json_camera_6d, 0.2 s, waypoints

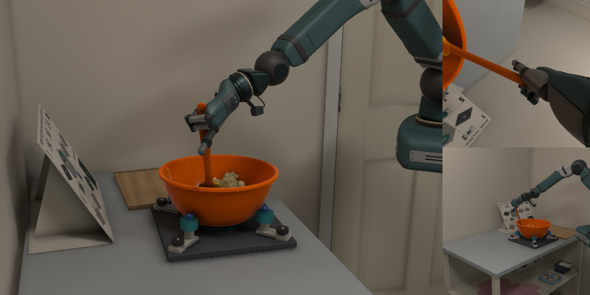R -89 -48 1226, -93 26 28, -12 50 -86, 0, tips 66 95 79, 22 46 56, 5 45 54. Base. Camera 606, 0 -96 -28
{"arm": {"position": [-0.089, -0.048, 1.226], "rotation": [0.360, 0.825, 0.436, -0.116, 0.503, -0.856], "gripper": 0.000, "thumb": [0.066, 0.095, 0.079], "index": [0.022, 0.046, 0.056], "middle": [0.005, 0.045, 0.054]}, "base": [0.000, 0.000, 0.000]}

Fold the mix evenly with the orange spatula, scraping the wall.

{"arm": {"position": [-0.037, -0.046, 1.231], "rotation": [0.299, 0.856, 0.422, -0.104, 0.468, -0.878], "gripper": 0.000, "thumb": [0.064, 0.096, 0.079], "index": [0.023, 0.048, 0.055], "middle": [0.005, 0.048, 0.052]}, "base": [0.000, 0.000, 0.000]}
